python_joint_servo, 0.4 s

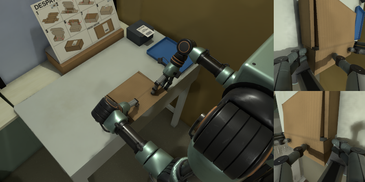R joints 2 -5 95 31 -92 91, 445 -73 69, 7 59 -81, 5 -81 -59, 66, tips 0 -42 146, 12 41 147, -12 41 146. L joints 2 0 95 37 -91 91, 446 102 69, 7 -59 -80, -5 -81 59, 66, tips 0 42 146, 12 -41 146, -12 -41 146. Torso joints 761. Base. Camera 72 476 926, 41 -44 -80, -71 -70 3
right.servo_j([0.034, -0.082, 1.652, 0.548, -1.598, 1.586])
right.gripper.move(0.066)
right.move_thumb(0.000, -0.042, 0.146)
right.move_index(0.012, 0.041, 0.147)
right.move_middle(-0.012, 0.041, 0.146)
left.servo_j([0.031, 0.008, 1.657, 0.641, -1.591, 1.587])
left.gripper.move(0.066)
left.move_thumb(0.000, 0.042, 0.146)
left.move_index(0.012, -0.041, 0.146)
left.move_middle(-0.012, -0.041, 0.146)
torso.move(0.761)
base.move(0.000, 0.000, 0.000)

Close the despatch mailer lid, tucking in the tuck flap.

right.servo_j([0.031, -0.085, 1.645, 0.543, -1.589, 1.581])
right.move_thumb(0.000, -0.042, 0.145)
right.move_index(0.012, 0.040, 0.147)
right.move_middle(-0.012, 0.040, 0.146)
left.servo_j([0.029, 0.002, 1.648, 0.633, -1.582, 1.581])
left.move_thumb(0.000, 0.042, 0.145)
left.move_index(0.012, -0.040, 0.147)
left.move_middle(-0.012, -0.040, 0.146)
